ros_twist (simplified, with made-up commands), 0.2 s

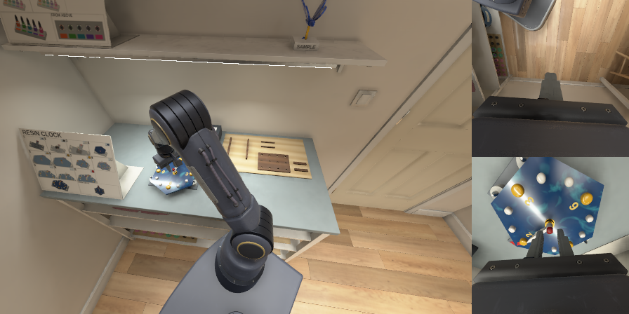R 538 -256 88, 20 -1 -98, 6 100 1, 25. L 171 380 251, 1 0 -100, -48 88 0, 0. Base. Head -54 49. Camera 18 -63 687, 39 -53 -75, -81 -59 0

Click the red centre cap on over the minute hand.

right_twist: {linear: {x: -0.122, y: 0.073, z: 0.019}, angular: {x: 0.01, y: 0.33, z: 0.00}}
right_gripper: {position: 0.028}
left_twist: {linear: {x: 0.000, y: 0.000, z: 0.000}, angular: {x: 0.00, y: 0.00, z: 0.00}}
left_gripper: {position: 0.000}
cmd_vel: {linear: {x: 0.000, y: 0.000}, angular: {z: 0.00}}
head: {pan: 0.00, tilt: 0.00}
